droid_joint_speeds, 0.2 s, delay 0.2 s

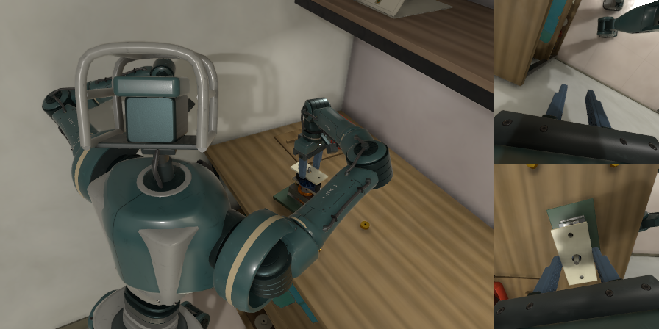R joints 103 11 -108 70 -72 81 -25, 537 -36 144, 0 0 -100, -99 16 0, 52. L joints 91 79 -70 126 103 -107 -52, 330 330 221, 0 0 -100, -99 17 0, 32. Torso joints 373. Base. Camera -341 -491 930, 62 49 -62, 62 -78 1

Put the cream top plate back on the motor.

[-0.04, 0.00, -0.02, 0.00, -0.03, -0.04, 0.01, 0.58, 0.00, 0.00, 0.00, 0.00, 0.00, 0.00, 0.00, 0.71, 0.000, 0.000, 0.000, 0.00]
